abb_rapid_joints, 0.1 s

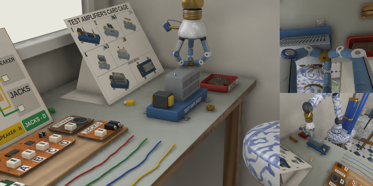R joints 26 18 33 102 -11 63 117, 489 10 111, 0 0 -100, -27 -96 0, 17, tips 0 -22 132, 13 5 132, -10 10 131. Torso joints 407. Camera -462 1105 503, 70 -64 -32, -68 -73 -2
MoveAbsJ [25.9,18.0,33.1,102.3,-11.2,62.7,116.8], vmax, fine, tool0;
g_MoveTo 17.3;
Set_thumb [0.0,-22.0,132.4];
Set_index [13.3,4.9,131.5];
Set_middle [-10.1,9.5,131.2];
Set_torso [406.7];

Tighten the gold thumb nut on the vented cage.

MoveAbsJ [24.9,17.5,31.8,102.4,-10.6,62.8,128.8], vmax, fine, tool0;
g_MoveTo 2.4;
Set_thumb [0.0,-9.2,124.8];
Set_index [-2.7,-1.1,119.6];
Set_middle [-3.5,-5.6,121.2];
